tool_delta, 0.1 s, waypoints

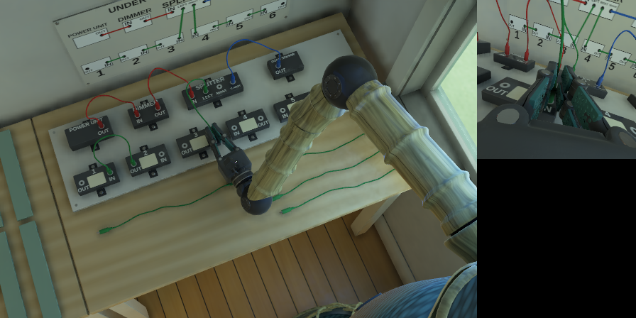R -67 1496 643, -53 -1 85, 85 1 53, 11. Camera 1571, 0 94 35, 100 0 0

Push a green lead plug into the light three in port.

R500500500500498500513
